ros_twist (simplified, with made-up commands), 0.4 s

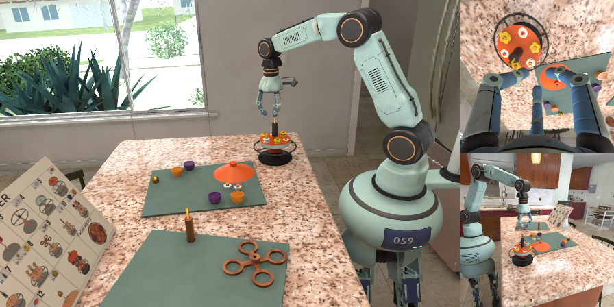R -360 -390 1153, -1 0 -100, 82 -58 -1, 33, tips 0 -24 147, 21 12 147, -21 12 147. Base. Camera 962 -502 1590, -91 -4 -42, -2 100 -6

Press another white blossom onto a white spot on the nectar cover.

twist: {linear: {x: 0.177, y: -0.121, z: -0.116}, angular: {x: 0.01, y: -0.01, z: 0.66}}
gripper: {position: 0.033}
thumb: {thumb_x: 0.000, thumb_y: 0.000, thumb_z: 0.000}
index: {index_x: 0.000, index_y: 0.000, index_z: 0.000}
middle: {middle_x: 0.000, middle_y: 0.000, middle_z: 0.000}
cmd_vel: {linear: {x: 0.000, y: 0.000}, angular: {z: 0.000}}
